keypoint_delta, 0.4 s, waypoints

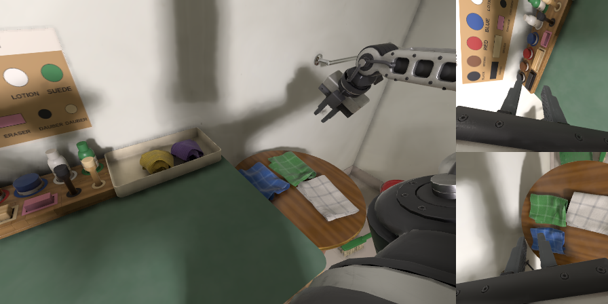R 280 284 600, -17 84 51, 60 50 -62, 20. L -364 153 124, -49 64 59, 41 77 -49, 34. Base. Head -45 35. Camera 1191, 0 57 82, 100 0 0

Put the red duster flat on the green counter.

R500463500500500500500501500 L501463501498500498498499498 B500500500
